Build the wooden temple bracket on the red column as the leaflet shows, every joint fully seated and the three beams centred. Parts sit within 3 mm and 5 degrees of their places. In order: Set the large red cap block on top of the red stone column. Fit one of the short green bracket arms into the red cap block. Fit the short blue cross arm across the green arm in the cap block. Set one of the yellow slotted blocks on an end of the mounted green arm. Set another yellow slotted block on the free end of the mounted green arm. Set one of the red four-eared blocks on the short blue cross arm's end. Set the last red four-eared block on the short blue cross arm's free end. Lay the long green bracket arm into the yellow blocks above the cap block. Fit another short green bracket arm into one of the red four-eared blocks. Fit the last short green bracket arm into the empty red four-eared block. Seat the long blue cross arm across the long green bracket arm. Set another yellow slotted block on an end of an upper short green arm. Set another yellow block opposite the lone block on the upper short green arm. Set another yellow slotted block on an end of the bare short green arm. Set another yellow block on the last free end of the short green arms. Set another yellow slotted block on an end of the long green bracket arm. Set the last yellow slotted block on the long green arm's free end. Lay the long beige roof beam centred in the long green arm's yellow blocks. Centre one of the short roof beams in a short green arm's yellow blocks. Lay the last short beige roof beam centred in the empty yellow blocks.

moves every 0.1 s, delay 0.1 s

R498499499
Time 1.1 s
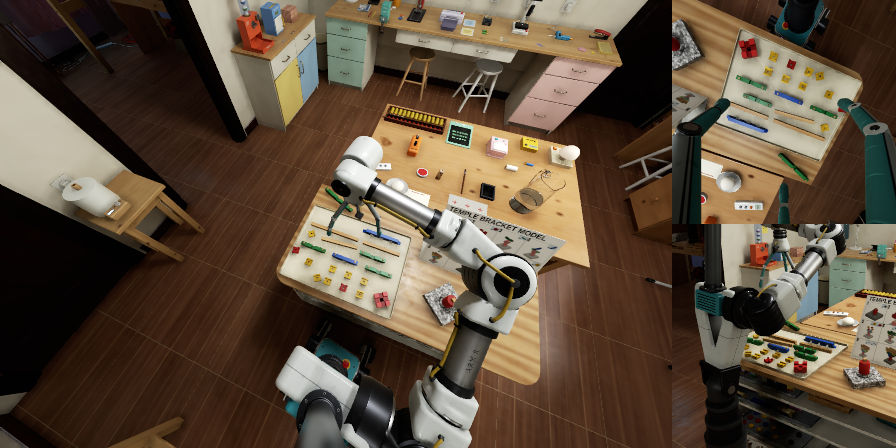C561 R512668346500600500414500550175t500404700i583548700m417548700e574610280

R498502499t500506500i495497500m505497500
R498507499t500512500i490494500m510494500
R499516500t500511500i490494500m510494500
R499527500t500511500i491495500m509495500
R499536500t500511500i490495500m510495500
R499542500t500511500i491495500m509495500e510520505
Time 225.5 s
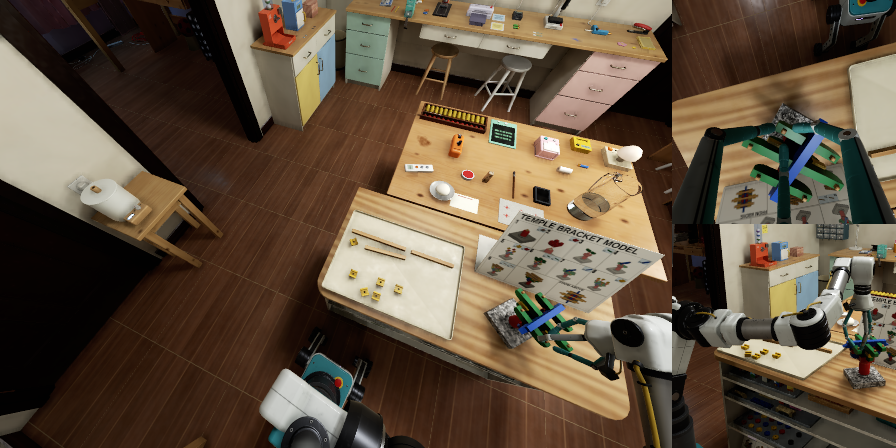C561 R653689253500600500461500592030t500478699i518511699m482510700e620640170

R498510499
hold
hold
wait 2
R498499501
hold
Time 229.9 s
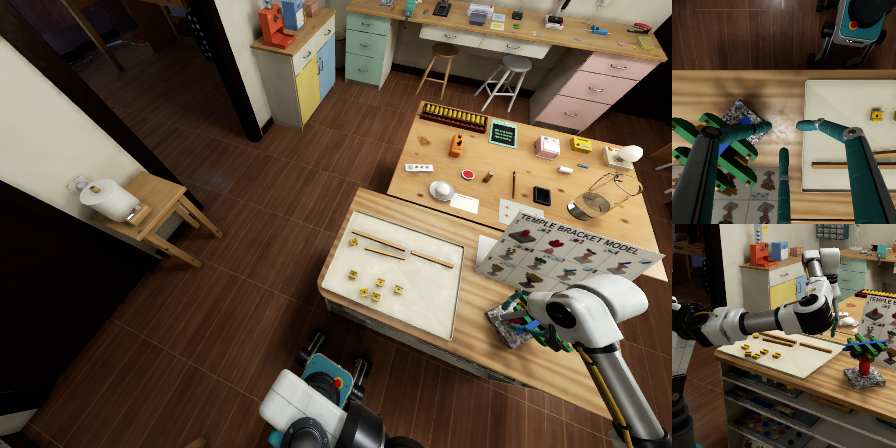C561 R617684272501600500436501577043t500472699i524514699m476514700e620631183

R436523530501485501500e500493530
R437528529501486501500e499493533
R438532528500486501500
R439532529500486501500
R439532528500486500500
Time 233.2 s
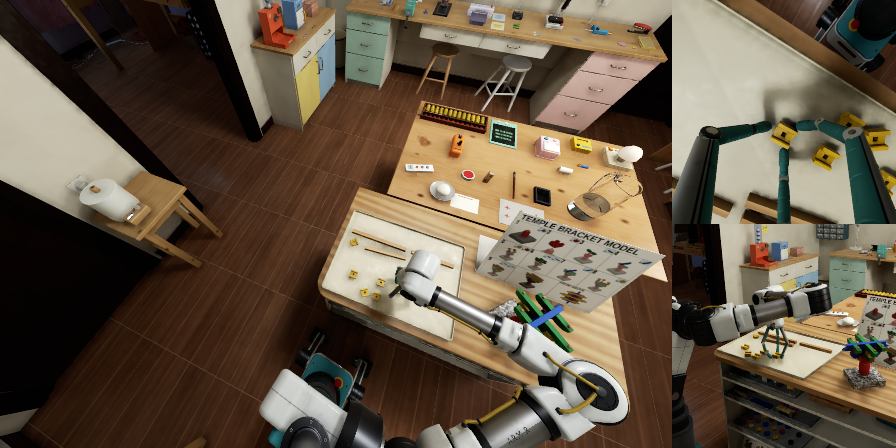C561 R558729301500600500408500539042t500473699i524514699m476514700e615637231

Rt500502500i498499500m502499500
Rt500505499i493496498m507496498
Ri493496498
Rt500505499i493496498m507496498
Ri492497498m507497498
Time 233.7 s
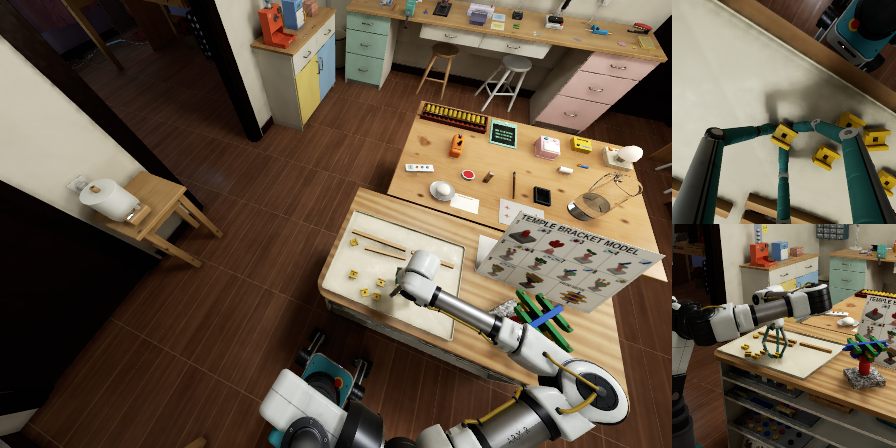C561 R558729301500600500408500539030t500480699i520510699m481510699e615637231

Ri493498498m508497498
hold
Ri493499498
Rm508498498
R499498499
R499496499
R499491499i492499498
R498481500
R498472500
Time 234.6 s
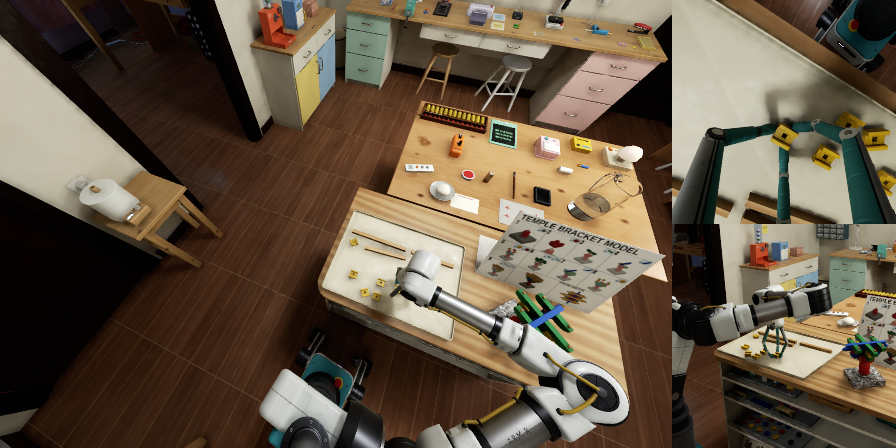C561 R558728301500600500408500539030t500480699i520510699m481511699e615637231

R498469500
R499472499
R499481500m508498498
R499489500t500501499
hold
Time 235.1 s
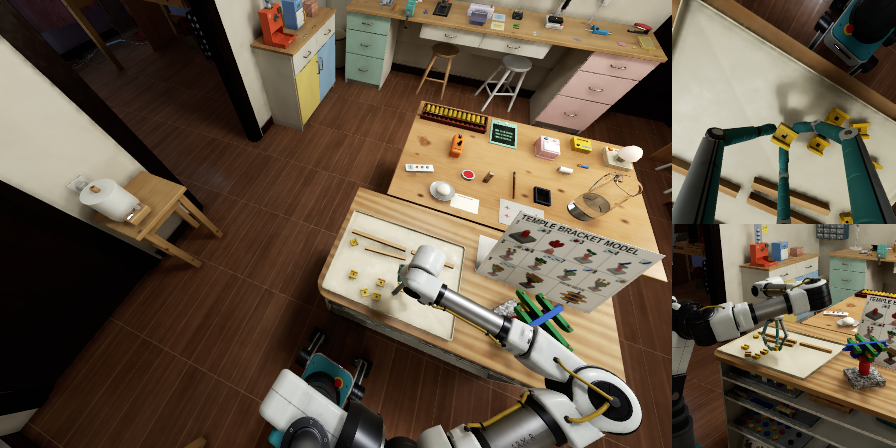C561 R558719301500600500408500539030t500480699i520510699m481511699e614633229

Ri492499498
Rt500501500
hold
R500498499e500498498
R504495498500501500500
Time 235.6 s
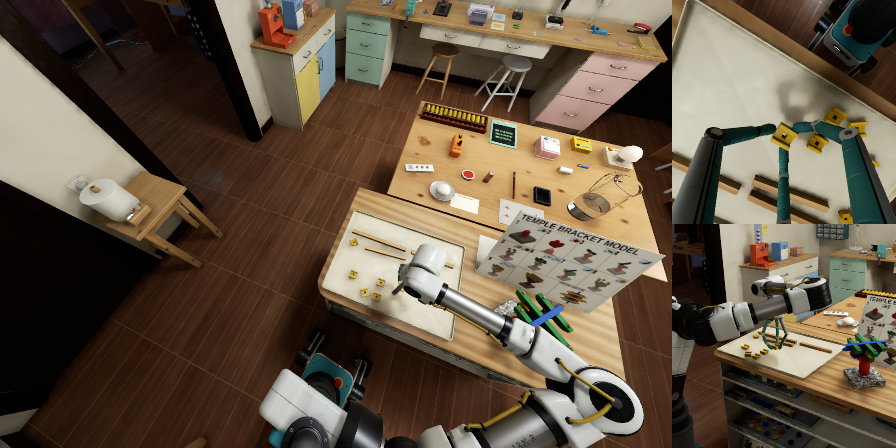C561 R558718301500600500408500539030t500480698i519511699m481511699e614632229

R511491496500503500500i492500498m508499498
R524483493500506500500
R537476489500509500500
R548469486500512500500
R554466483500514500500e512493454
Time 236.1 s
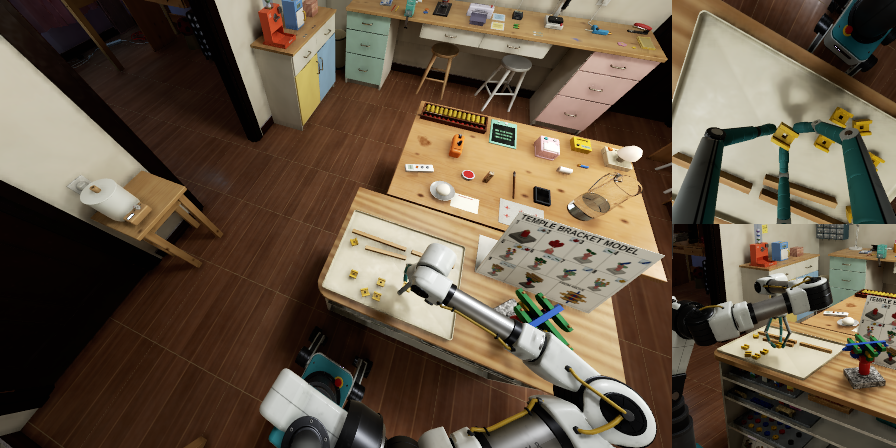C561 R564714299500600500410500543030t500480698i519511699m481511699e616631224

R558464482500514500500
R559463482500514500500
R559463481500515500500
R559463482500515500500
R559463482500515500500e503499465
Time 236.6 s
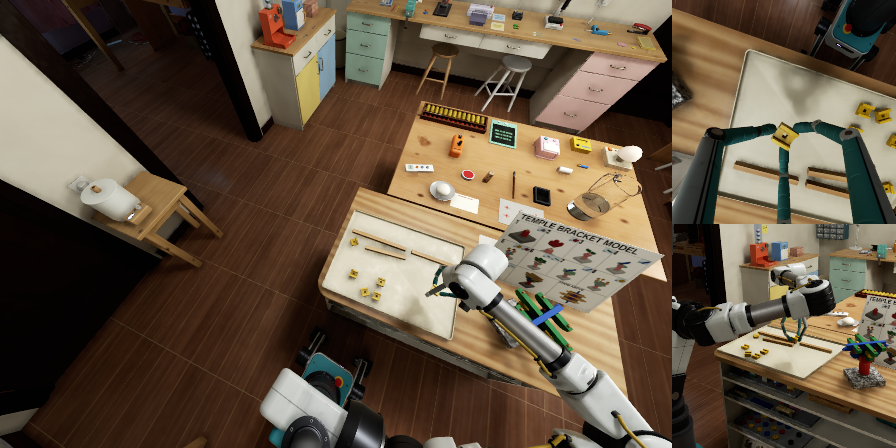C561 R586702293499600501419499559030t500480698i519511699m481511699e620629207

R559463482500515500500e502497471
R560463482500515500500e501497474
R560465481500515500500e501500476
R562471480500515500500e501501480
R563477480500515499500
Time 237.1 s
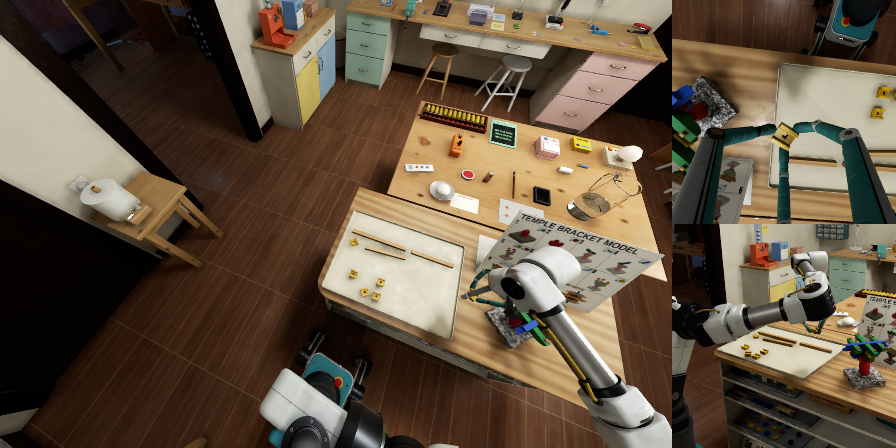C561 R609688286499600501433498574030t500480698i519511699m481511699e621628195

R565485480500516499500
R565492480500516499500
R559499482500515499500m509499498
R550504484500512500500
R535506489500509499500e501505496
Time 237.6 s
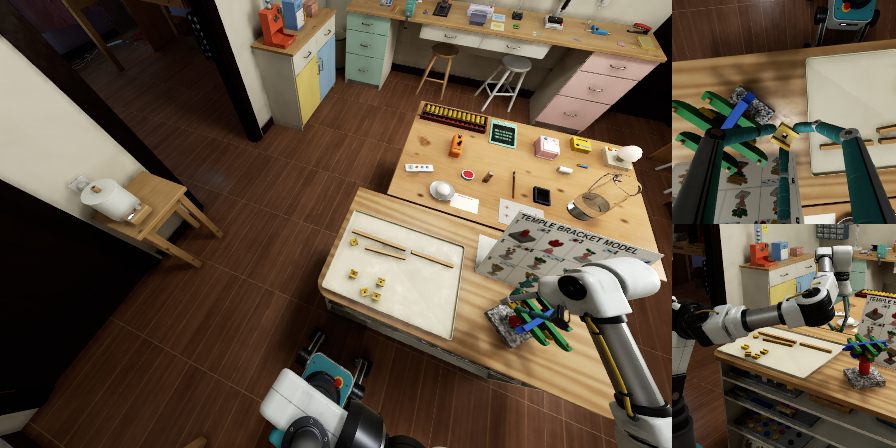C561 R636683279499600502451498587030t500480698i520511699m481511699e621631189

R521507493
R509504497500503499500
hold
R499500499
hold
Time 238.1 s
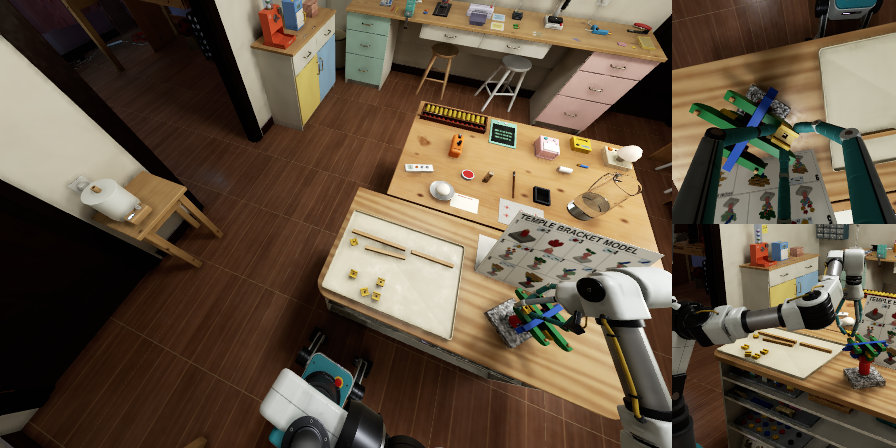C561 R644685276499600502457498590030t500480698i520511699m481511699e621632188

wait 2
R499500500499499500500
R499501500499498500500t500500501
R499502500
R499503499t500503499i494496498m506496498
R499503499
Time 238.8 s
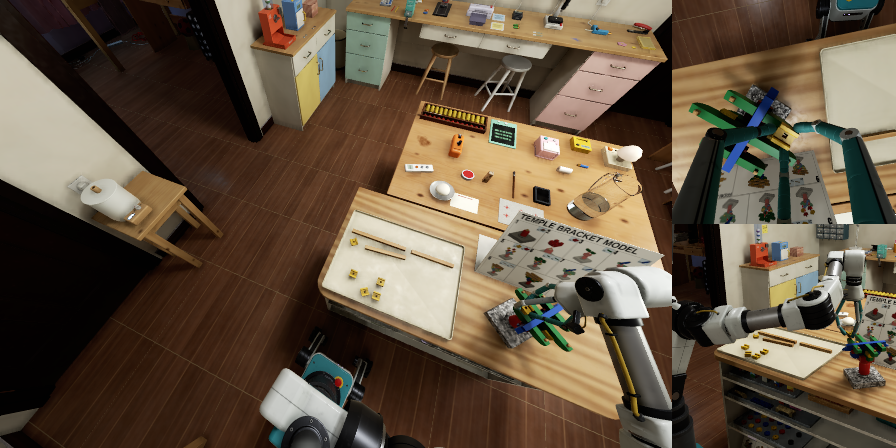C561 R644686276499600501455499589030t500480699i520511699m481511699e621632188

R498503499t500502499i493497499m507496498
R498503500m507498499
R498502500i492499499
Ri492499498m508499498
hold
